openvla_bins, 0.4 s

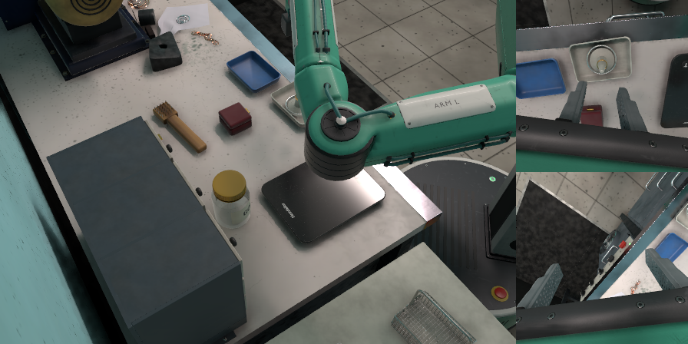R 177 -574 1164, 2 60 80, -22 78 -58, 110. L 97 -252 1103, 2 60 80, 30 76 -58, 40. Camera 893, -2 -60 -80

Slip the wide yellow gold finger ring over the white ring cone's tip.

128 128 128 128 128 128 255 128 126 126 128 128 128 93
